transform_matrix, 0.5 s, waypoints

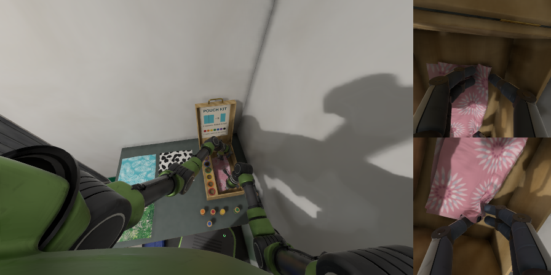R 425 -86 36, 22 -9 -97, 76 -61 23, 6, tips 0 -12 143, 12 12 145, -12 10 145. L 608 -12 34, 6 -15 -99, 35 -92 16, 23, tips 0 20 145, 12 -19 147, -12 -19 147. Base. Camera 105 15 974, 56 12 -82, 22 -98 0
right matrix: 0.610 0.761 0.221 0.425 0.790 -0.607 -0.086 -0.086 0.069 0.227 -0.971 0.036; gripper: 0.006; thumb: 0.000 -0.012 0.143; index: 0.012 0.012 0.145; middle: -0.012 0.010 0.145
left matrix: 0.934 0.352 0.058 0.608 0.356 -0.923 -0.146 -0.012 0.002 0.157 -0.988 0.034; gripper: 0.023; thumb: 0.000 0.020 0.145; index: 0.012 -0.019 0.147; middle: -0.012 -0.019 0.147
base: 0.000 0.000 0.000

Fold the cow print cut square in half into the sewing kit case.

right matrix: 0.596 0.746 0.295 0.418 0.797 -0.595 -0.105 -0.095 0.097 0.298 -0.950 0.080; gripper: 0.022; thumb: 0.000 -0.020 0.146; index: 0.012 0.020 0.146; middle: -0.012 0.019 0.147
left matrix: 0.934 0.339 0.110 0.614 0.356 -0.889 -0.287 -0.028 0.001 0.308 -0.951 0.077; gripper: 0.022; index: 0.012 -0.020 0.147
